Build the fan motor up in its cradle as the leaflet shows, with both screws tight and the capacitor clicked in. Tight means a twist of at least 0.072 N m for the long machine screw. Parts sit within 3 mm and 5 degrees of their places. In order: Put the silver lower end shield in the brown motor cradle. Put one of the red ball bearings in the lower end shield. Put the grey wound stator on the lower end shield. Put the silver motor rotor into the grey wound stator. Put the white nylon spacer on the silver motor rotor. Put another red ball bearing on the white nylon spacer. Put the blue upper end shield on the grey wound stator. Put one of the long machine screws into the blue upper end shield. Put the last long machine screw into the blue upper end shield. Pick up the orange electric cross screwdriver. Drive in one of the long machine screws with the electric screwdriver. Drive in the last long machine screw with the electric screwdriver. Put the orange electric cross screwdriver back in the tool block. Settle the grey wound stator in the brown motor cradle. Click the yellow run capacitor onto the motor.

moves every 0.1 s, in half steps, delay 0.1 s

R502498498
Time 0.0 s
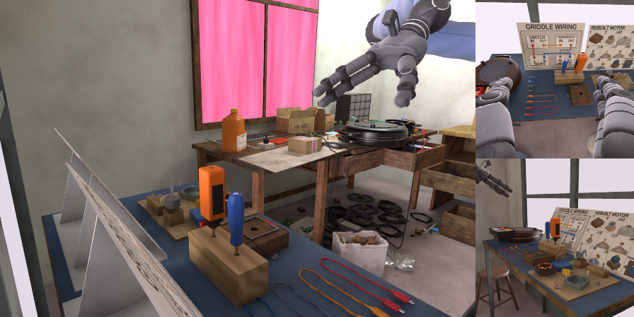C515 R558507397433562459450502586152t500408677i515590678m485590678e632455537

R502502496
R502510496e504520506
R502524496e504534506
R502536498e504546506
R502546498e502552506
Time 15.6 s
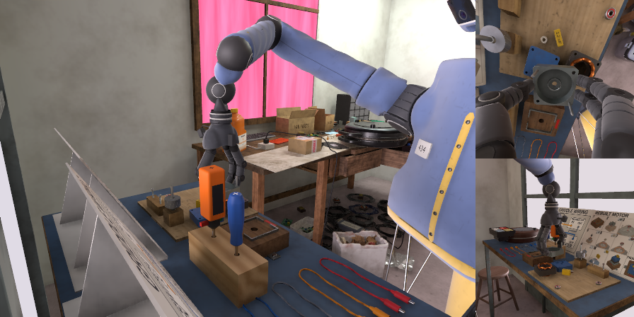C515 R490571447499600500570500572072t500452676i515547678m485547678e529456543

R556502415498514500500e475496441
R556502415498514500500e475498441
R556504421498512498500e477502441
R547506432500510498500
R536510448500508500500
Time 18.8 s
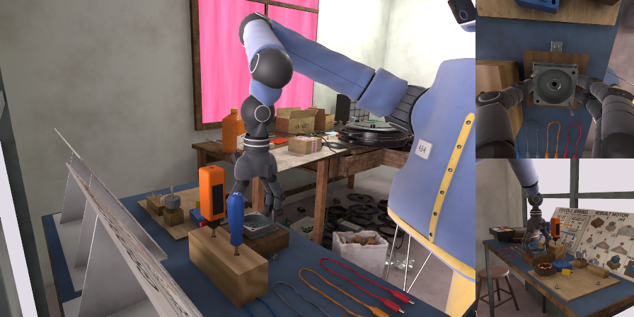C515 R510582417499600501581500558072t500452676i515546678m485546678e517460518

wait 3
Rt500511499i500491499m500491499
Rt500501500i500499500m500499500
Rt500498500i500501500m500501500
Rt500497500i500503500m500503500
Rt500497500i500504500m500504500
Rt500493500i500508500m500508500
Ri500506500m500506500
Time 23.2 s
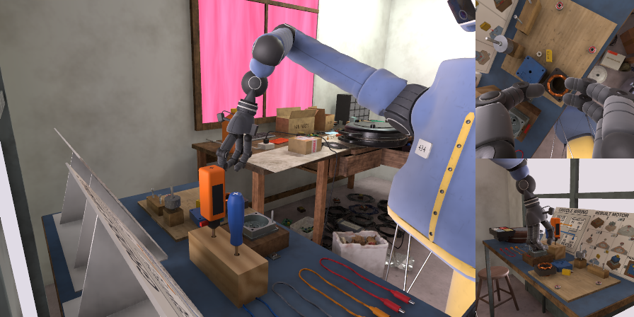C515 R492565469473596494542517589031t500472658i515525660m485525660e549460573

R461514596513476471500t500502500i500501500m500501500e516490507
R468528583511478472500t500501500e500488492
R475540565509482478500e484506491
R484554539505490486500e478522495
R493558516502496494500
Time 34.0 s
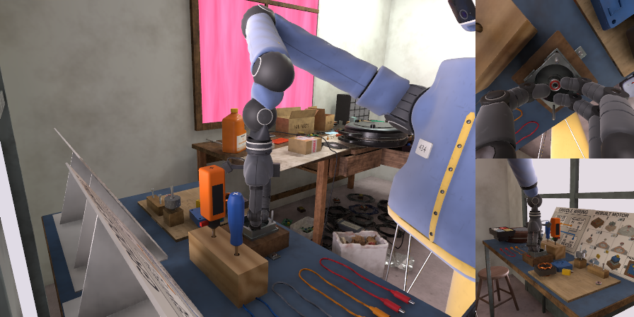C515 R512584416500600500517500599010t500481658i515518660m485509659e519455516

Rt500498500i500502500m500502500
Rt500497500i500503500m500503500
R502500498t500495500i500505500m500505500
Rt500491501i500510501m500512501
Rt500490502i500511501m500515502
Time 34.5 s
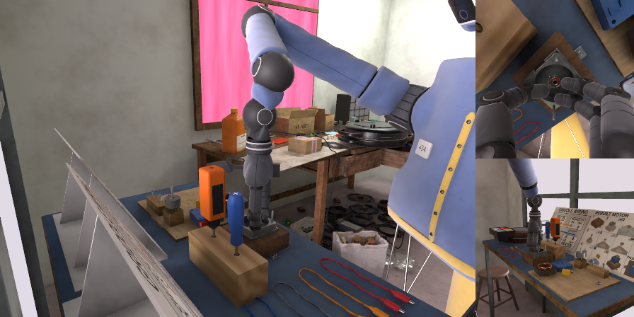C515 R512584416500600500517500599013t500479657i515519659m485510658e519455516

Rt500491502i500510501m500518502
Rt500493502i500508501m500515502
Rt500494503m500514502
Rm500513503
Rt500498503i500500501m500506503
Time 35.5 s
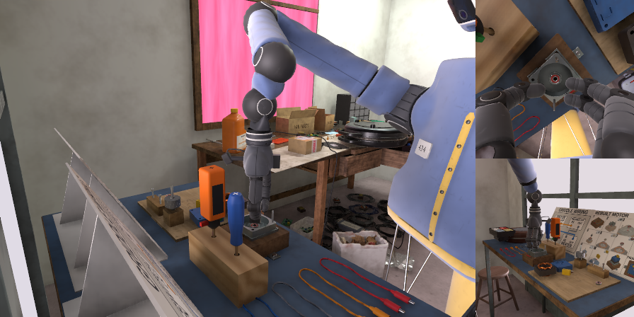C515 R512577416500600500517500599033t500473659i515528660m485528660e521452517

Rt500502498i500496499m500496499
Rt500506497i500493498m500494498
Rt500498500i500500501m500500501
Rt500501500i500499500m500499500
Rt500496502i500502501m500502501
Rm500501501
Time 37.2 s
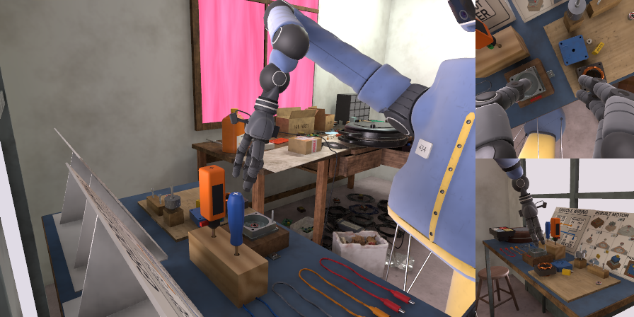C515 R504561440472595490483505598088t500443677i515554678m485554677e540444546

R462512590519466475500e516528553
R464526582520468467500e495526522
R471538567518472467500e480524497
R482548543513482477500e473524487
R493550518507494488500e474526489
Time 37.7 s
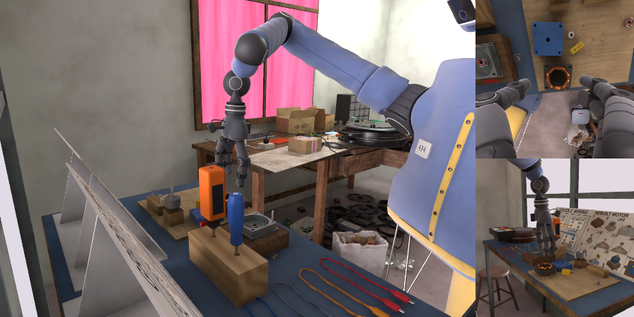C515 R495569463497600498455500589089t500443676i515555678m485555678e543451558

R500540504
R502524500502500500500
R504510498
hold
hold
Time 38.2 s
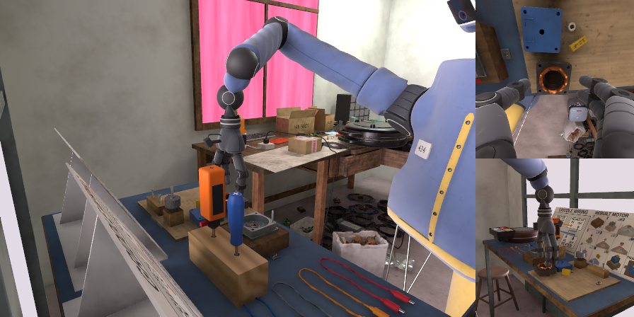C515 R495577464500600500454500589089t500443676i515555678m485555678e539455557

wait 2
R502514496
R504530494500502500500
R504538494
R504536496
R504530496
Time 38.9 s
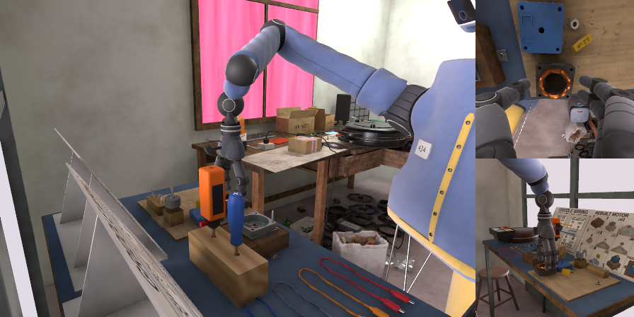C515 R495583464501600500455500589089t500443676i515555678m485555678e536458556

R504522498
R502510498
hold
R502498498
hold
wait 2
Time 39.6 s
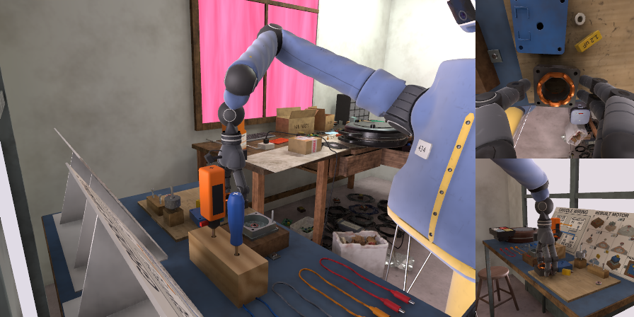C515 R495588463500600500454500589089t500443676i515555678m485555678e534462556

Rt500506500i500495500m500495500
hold
Rt500506500i500495500m500495500
Rt500505500i500495500m500495500
Rt500505498i500495499m500495499
Rt500505496i500500501m500500501
Rt500504500i500498500m500498500
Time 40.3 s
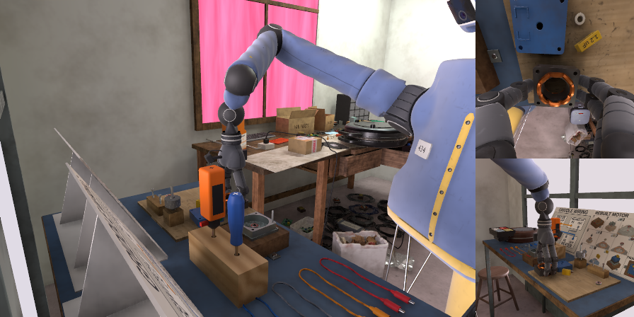C515 R495588464500600500454500589076t500451676i515550678m485550678e534462556

Rt500511500i500491500m500492500
Rt500518499i500484498m500484498
Rt500520497i500482498m500482498
Rt500520496
R502498498500500502500
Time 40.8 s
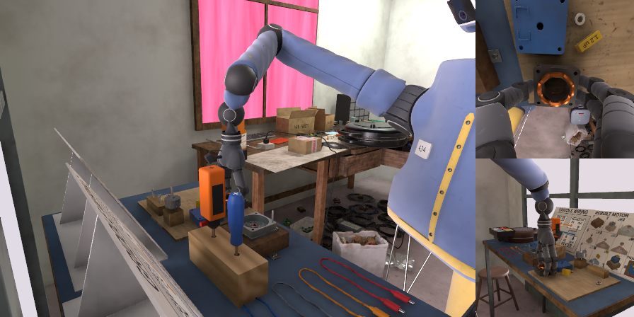C515 R495588463500600500454500589072t500454675i515549678m485549678e534462556

hold
hold
R502476498e508486500
R502452498e516472501
R502422498e526462505
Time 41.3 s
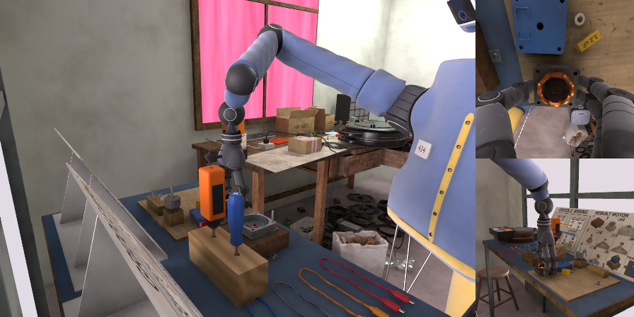C515 R495588463500600500454500589072t500454675i515548678m485549678e535461556

R504400494e532456503
R509398474500498500500e525454487
R516410451500496500500e511454469
R526440423502494500500e491464445
R531468403500492500500e475474431
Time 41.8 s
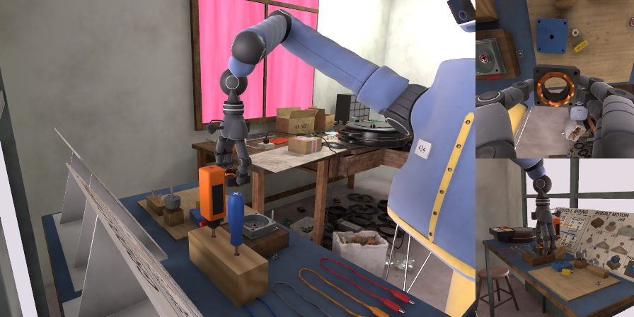C515 R497567460499600499454500589072t500454675i515548678m485549678e541448554

R533488395500490498500e467482424
R535494396500490500500e466488422
R537498398498490500500e468494422
R535502402498490500500e469496424
R530506413498492500500e473500431
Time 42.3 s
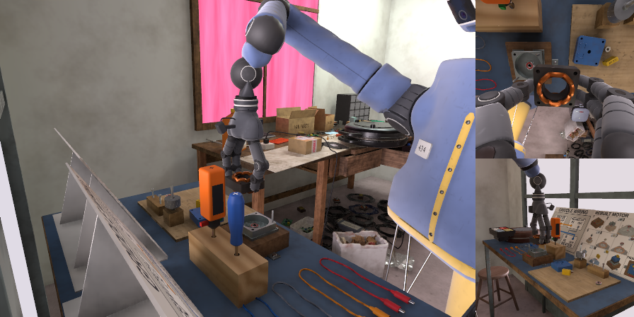C515 R505561431499600500446499584072t500454675i515548678m485549678e533442532

R523510431498494500500e477506445
R514514459e481512469
R507518484e486516489
R504510498
hold
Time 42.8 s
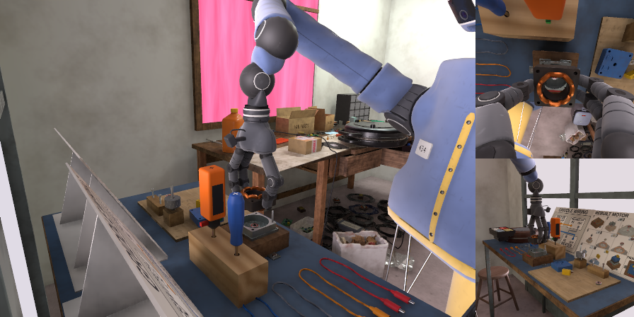C515 R510565416499600500442500581072t500454675i515548678m485549678e527443518

R502494498
hold
hold
hold
hold
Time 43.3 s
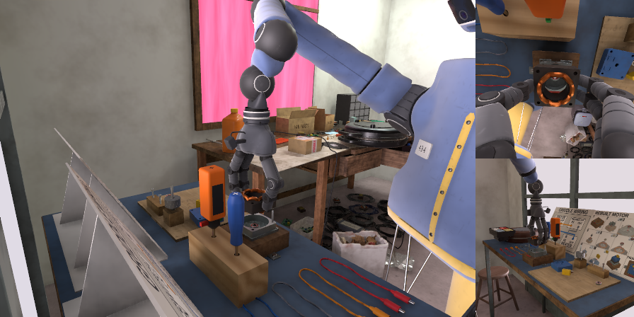C515 R510567416499600499442500581072t500454675i515548678m485549678e527443518

hold
R504502498502500500500
R504510496
R504512496502498498500
R502508498
R502510498
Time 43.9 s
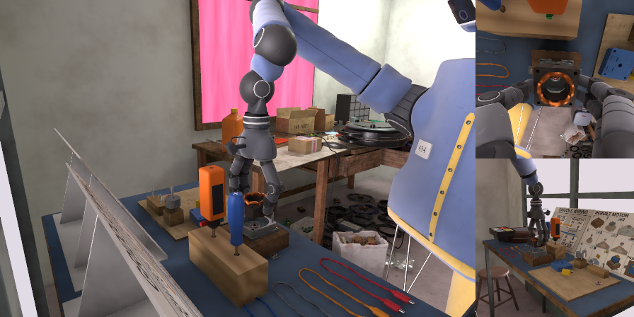C515 R510570416500600500441500581072t500454675i515548678m485549678e526445517

R502516498
R502522498
R502522498
R502516498
R502510498
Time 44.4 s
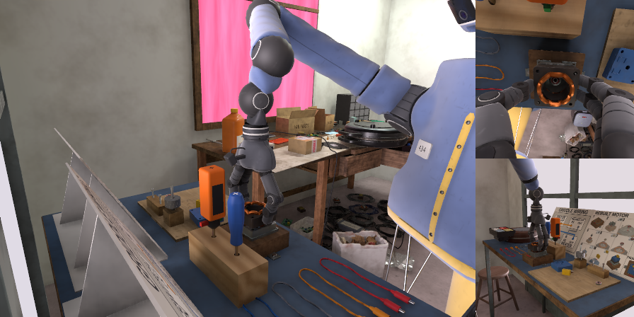C515 R510576416501600501441500581072t500454675i515548678m485549678e523448516

R504504498
hold
R502496498
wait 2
R502500498t500510499i500491499m500491499
Rt500499500i500499500m500499500
Rt500498501i500501500m500501500
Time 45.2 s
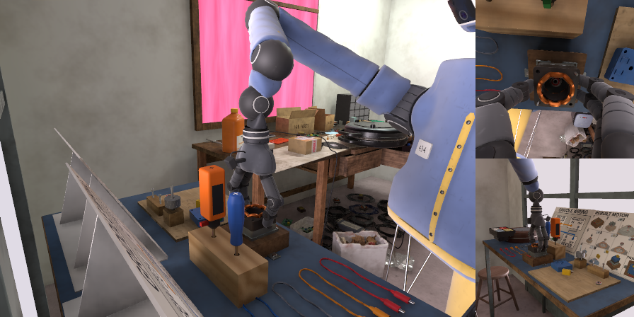C515 R510577416500600500441500581072t500454675i515549678m485549678e522450516

Rt500498501i500503500m500503500
Rt500497501i500504500m500504500
Rt500492501i500507500m500507500
Rt500493500i500504500m500504500
hold
hold
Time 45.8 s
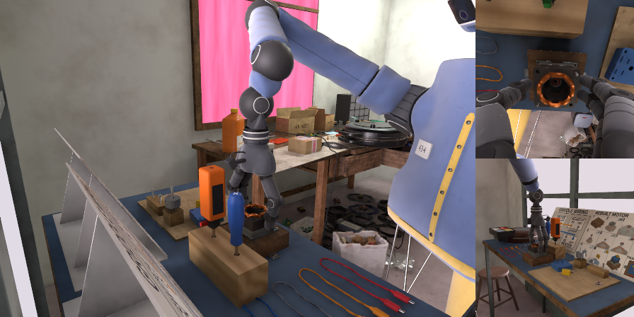C515 R510577416500600500441500581086t500446677i515555678m485555678e522450516

Rt500499500
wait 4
R502488498
R502472498
R502460498e516476505
R502456498
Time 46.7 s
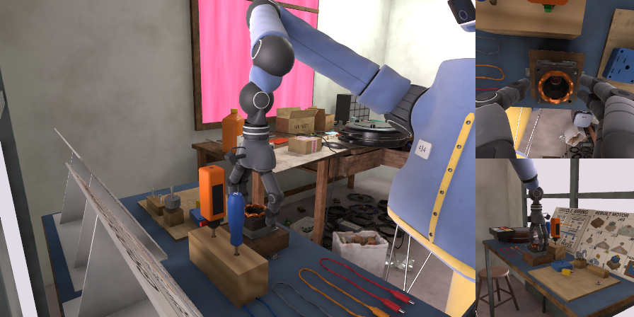C515 R510574416500600500441500581090t500443677i515555678m485556678e523448516

R502458498
R502470498
R502482498
hold
hold
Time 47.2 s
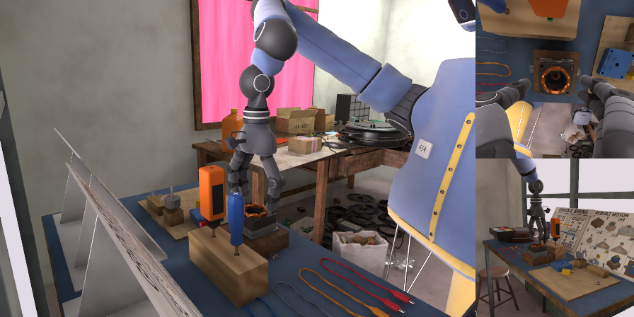C515 R510566416500600500441500581090t500443677i515555678m485556678e527443517

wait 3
R494482504498502506500t500508500i500492500m500492500
R480468509495506512500t500512495i500488495m500488495
R457468522491514524500t500512493i500488493m500488493
R434476531484520535500t500511489i500487485m500488486
R416478540482524537500t500507491i500495493m500495493e525510575
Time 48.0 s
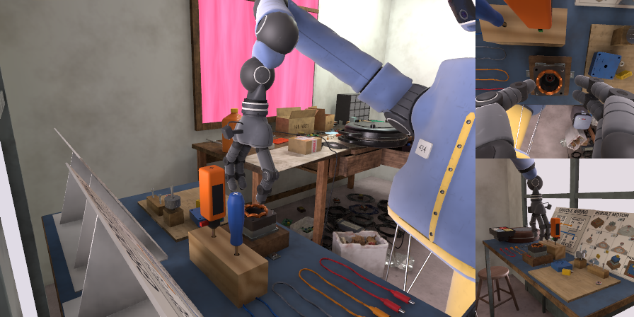C515 R505562419491600497446497584067t500454673i515544674m485544674e530441523

R412482542483524531500i500496493m500496493e519516569
R408488540487524519500t500501497i500497495m500497494e507524556
R406492540492526508500t500500498e498528538
R402502539498526492500t500501498i500499497e485528511
R402506537505524476500t500502496e473524481
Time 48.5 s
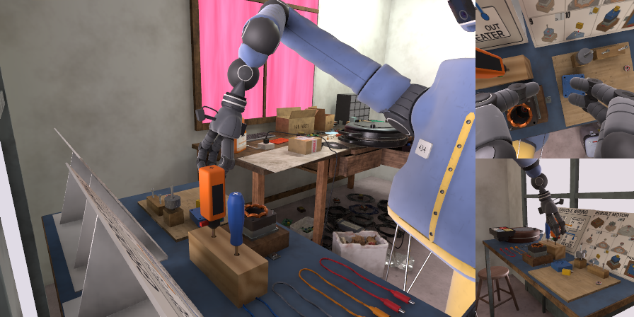C515 R480558430468594490467499594050t500462663i515534661m485535661e534446538

R406512536510524466500t500502501i500498499m500498499e462520446
R414516532514524465500t500499502i500500499m500500499
R435522523513518473500t500501500m500499500
R459530514511512482500t500501497i500501500m500501500
R484530507506506492500
